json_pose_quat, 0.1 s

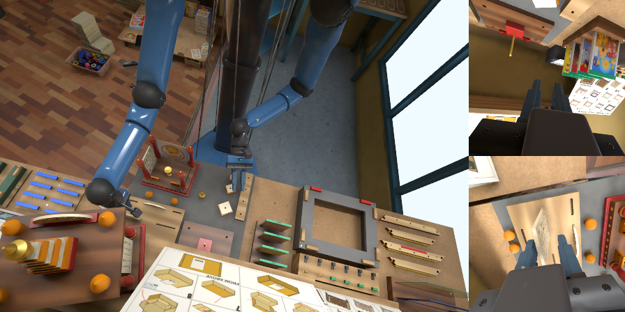R 624 -262 922, 0 0 -100, -100 1 0, 35. L 451 119 986, 84 22 -50, -26 97 0, 21. Base. Camera 764 65 1822, -47 1 -89, -22 97 13
{"right": {"position": [0.624, -0.262, 0.922], "rotation": [0.000, -0.705, 0.709, 0.002], "gripper": 0.035}, "left": {"position": [0.451, 0.119, 0.986], "rotation": [0.497, -0.114, 0.858, 0.063], "gripper": 0.021}, "base": [0.000, 0.000, 0.000]}

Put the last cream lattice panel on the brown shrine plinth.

{"right": {"position": [0.624, -0.262, 0.916], "rotation": [0.001, -0.705, 0.710, 0.001]}, "left": {"gripper": 0.020}}
